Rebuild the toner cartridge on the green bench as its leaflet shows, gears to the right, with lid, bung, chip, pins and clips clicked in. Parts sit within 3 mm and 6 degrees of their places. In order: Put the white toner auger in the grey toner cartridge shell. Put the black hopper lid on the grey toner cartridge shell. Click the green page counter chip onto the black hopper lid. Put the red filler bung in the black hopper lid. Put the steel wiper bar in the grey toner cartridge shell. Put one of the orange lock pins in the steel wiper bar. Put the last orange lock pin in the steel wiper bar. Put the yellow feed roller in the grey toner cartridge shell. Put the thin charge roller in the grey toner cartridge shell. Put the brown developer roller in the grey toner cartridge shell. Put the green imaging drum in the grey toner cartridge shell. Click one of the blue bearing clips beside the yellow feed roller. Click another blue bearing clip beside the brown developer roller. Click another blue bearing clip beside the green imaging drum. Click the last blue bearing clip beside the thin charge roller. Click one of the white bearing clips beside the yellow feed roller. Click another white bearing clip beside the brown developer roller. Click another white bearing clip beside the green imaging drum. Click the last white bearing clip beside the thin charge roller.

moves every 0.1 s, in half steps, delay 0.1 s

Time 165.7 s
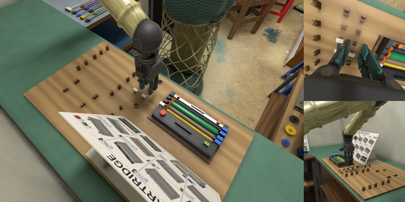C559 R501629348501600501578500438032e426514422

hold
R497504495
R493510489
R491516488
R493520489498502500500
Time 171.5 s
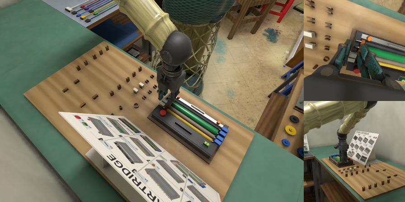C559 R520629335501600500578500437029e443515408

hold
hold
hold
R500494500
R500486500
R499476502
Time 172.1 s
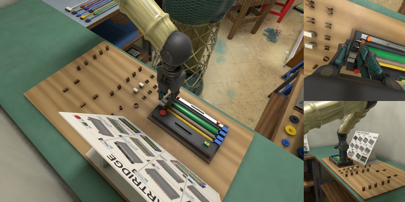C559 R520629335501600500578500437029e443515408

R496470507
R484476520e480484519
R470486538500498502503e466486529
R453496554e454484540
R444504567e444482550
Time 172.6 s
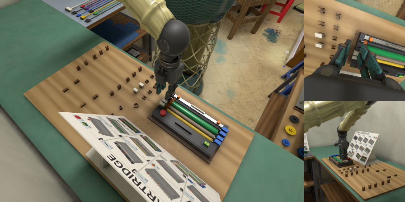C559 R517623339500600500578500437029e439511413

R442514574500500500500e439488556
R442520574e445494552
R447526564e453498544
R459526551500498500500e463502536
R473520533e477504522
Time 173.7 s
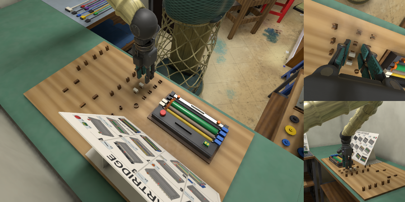C559 R498630363500600500579500438032e420508430

R496510491500502500500
R491516490
R491518490500502500500
R496518491
R499514494
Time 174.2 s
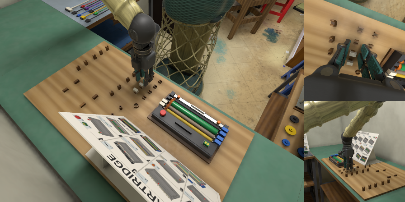C559 R496633361500600500578500437032e420510429

R500510498
R500506502
hold
hold
R500500500500500500468
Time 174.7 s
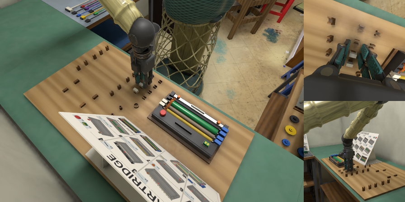C559 R496635360500600500578500437032e421512428

hold
hold
R502500500
hold
hold
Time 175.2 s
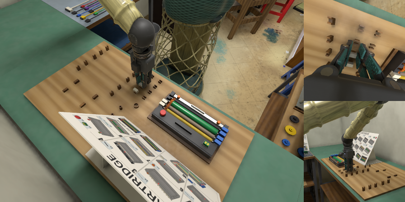C559 R496635360500600500578500437021e421512428

R500500500
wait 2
R500492500
R500480500e498494507
R502460500e497484513
R502448500e498474517
R511452493e507480504
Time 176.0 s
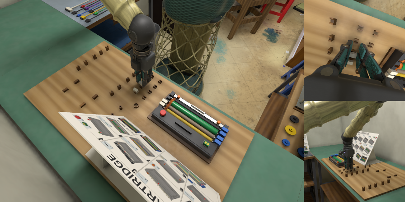C559 R496631360500600500578500437021e420510429

R524466482e520488487
R547482464e537496464
R566494451e553506446
R579502442e565514435
R584504439500500500500e569518434
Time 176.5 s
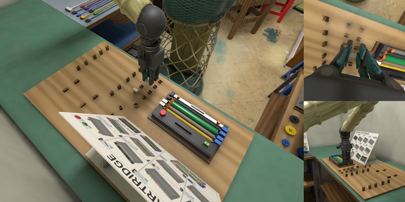C559 R505623353500600500578500437021e428507424

R575506445e564518441
R563508454e555518454
R542508469
R521506485
hold
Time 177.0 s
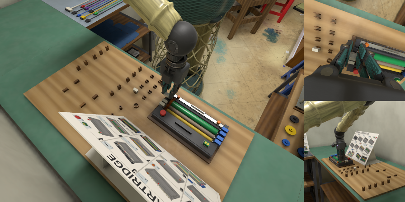C559 R523625339499600501578501437021e443512410

hold
hold
hold
R500502500
R500504500
R500506500
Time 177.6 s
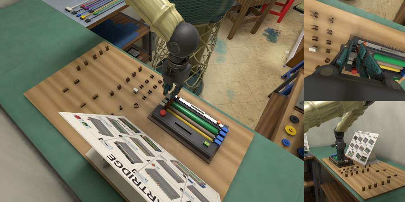C559 R524625339500600500578500437021e444512409

hold
R500504500
R499508502
R499510502
R499510502
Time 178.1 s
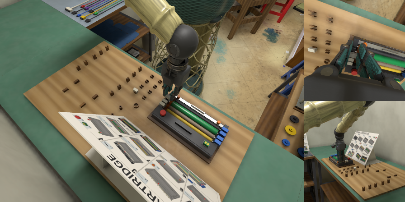C559 R524627339500600500578500437021e444512409

R499508502
R500510500
R500512500
R500516500
R500520500
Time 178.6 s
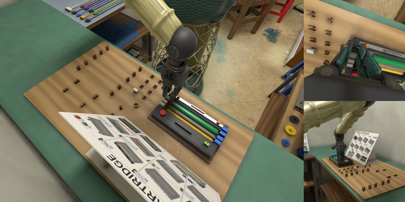C559 R523629339499600499578500437021e444513408

R500524500
R500528500e496524493
R500502498500500500500
R500498500502500500500
hold
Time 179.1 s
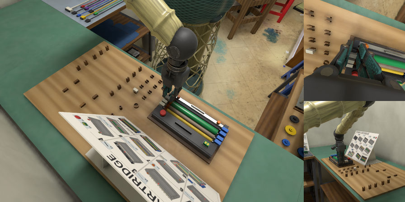C559 R524629339499600499578500437021e444513408

hold
hold
hold
R500498500502500500510
R500498500501500498508
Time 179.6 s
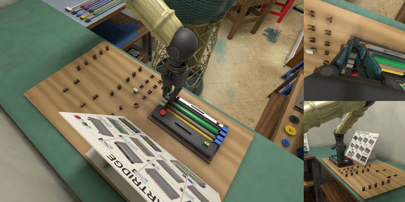C559 R524629339499600499578500437021e444513408

hold
hold
hold
hold
R500496500
R500488500
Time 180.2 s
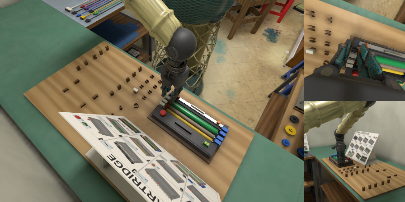C559 R523629339500600500578500437029e444513408

R499474502
R495468505
R478474511
R458488520500498500503
R436496532e450490541
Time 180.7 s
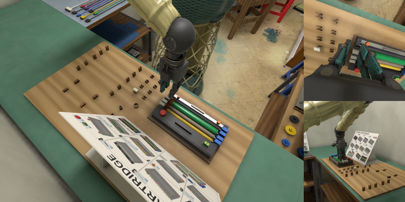C559 R520623341500600500578500437029e442509411

R423502539e441496547
R416512543e435502553
R416522543e440506549
R426526536e449510543
R442526530e462512532
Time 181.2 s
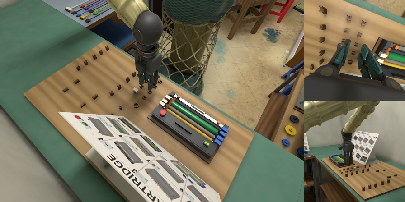C559 R499626352500600499578499438032e426508424

R463520519
R481510509
R495504503
hold
hold
hold
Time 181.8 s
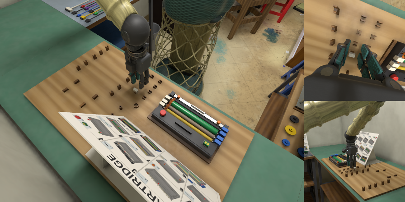C559 R492630355500600500578500438032e420510430

R497504495
R494510491
R491516490
R491518488500502500500
R496516491
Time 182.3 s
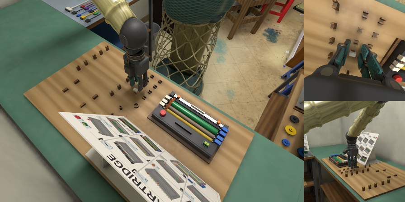C559 R490632353500600500578500437032e420511429

R499514496
R500510500
R500506500
R500504500
hold
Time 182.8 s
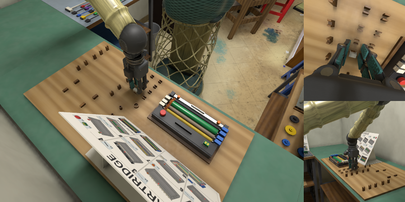C559 R490635353500600500578500437032e421513428

hold
R500500500500500502468
Re496506501
R502500500500500500500
R500500502
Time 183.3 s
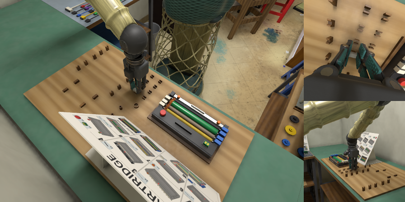C559 R490636353499600500578501437021e421514427

hold
hold
hold
R502490500
R502478500
R504460499
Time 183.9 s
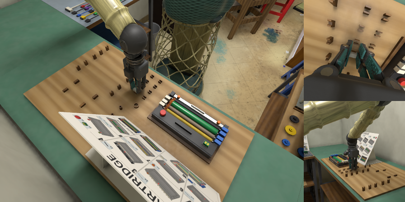C559 R490635353500600500578500437021e420514428

R512446497
R533442492
R556450486e529478483
R579470479e544490463
R592486474e558496449
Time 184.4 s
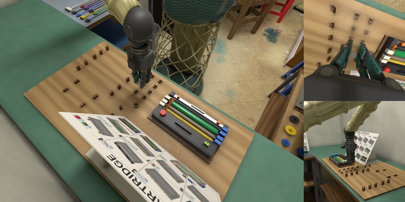C559 R497622351500600500578500437021e424506428

R599496474e565500443
R597502475e565504445
R583506478e559508453
R566512484500498498500
R541518490
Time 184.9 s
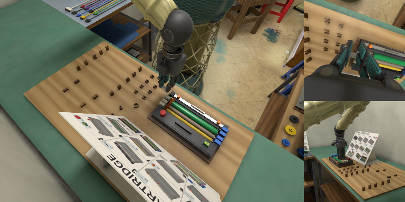C559 R523621343499600500578501437021e443507411

R518522496
R504516499
R500510500
hold
hold
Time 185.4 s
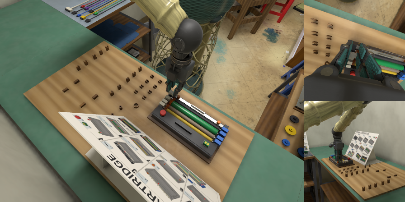C559 R527625342500600500578500437021e445509409

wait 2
R500502500
R500504498
R500504498
R500504500
R499506502
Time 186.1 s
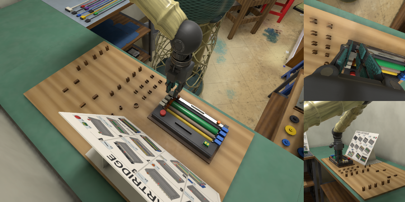C559 R527626342500600500578500438021e445510409

R499508502
R499510502
R499510502
R498510500
R500510500500502500500
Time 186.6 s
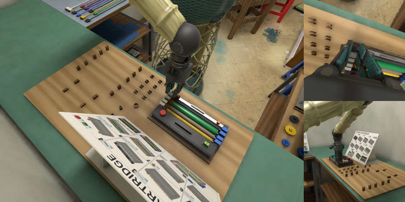C559 R526628343500600500578500438021e445510409

R502512500
R502516500e499516494
R500520500
R500526500
R500530500
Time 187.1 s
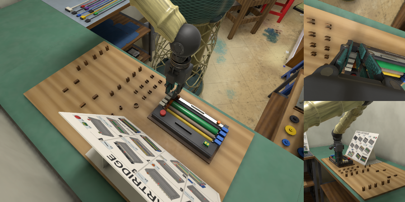C559 R527629343499600499577500437021e446511408

R500500498502500500500
hold
hold
hold
hold
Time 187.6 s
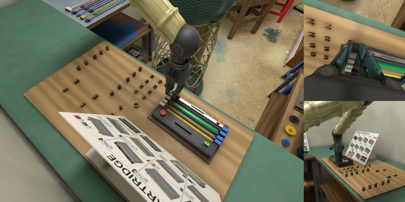C559 R527630343500600500577500437021e446511408

hold
R500500500
hold
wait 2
R500500500500500500510
R500500500500500500508
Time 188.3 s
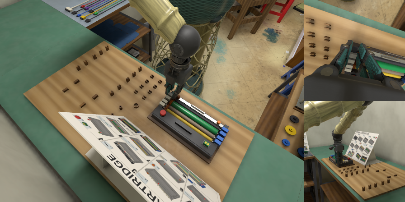C559 R527630343500600500577500437021e446511408

hold
hold
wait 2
R500490500
R500476500502500500531
R500456500
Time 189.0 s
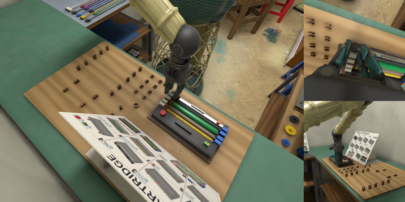C559 R526629342500600500577500437029e446510408

R500440502e492472518
R500432510e487466524
R499430521500498500500e486460528
R496430542e479452540
R494432567e471450550
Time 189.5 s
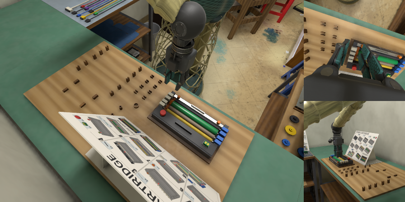C559 R526613345500600500578500437047e443502414

R492440586e466450557
R491454593e466454557
R491476584e470468548
R492492568
R496500544
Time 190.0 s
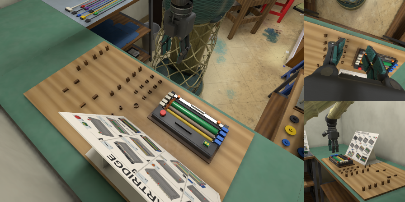C559 R524599366500600499578499437060e435489428

R499502523
R500502508
hold
hold
hold
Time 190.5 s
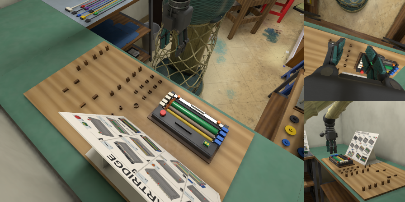C559 R524599372500600500578500437060e433488431

hold
hold
hold
hold
hold
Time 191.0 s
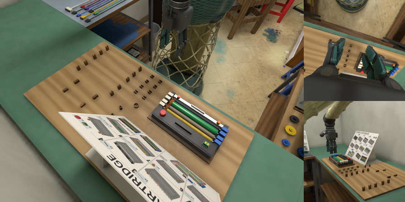C559 R523599372500600500578500437060e433488431

hold
hold
hold
hold
hold
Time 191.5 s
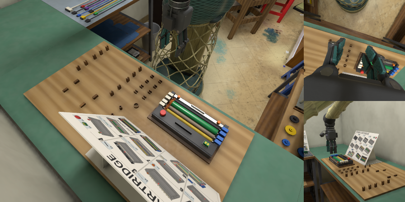C559 R523599372500600500578500437060e433488431

done
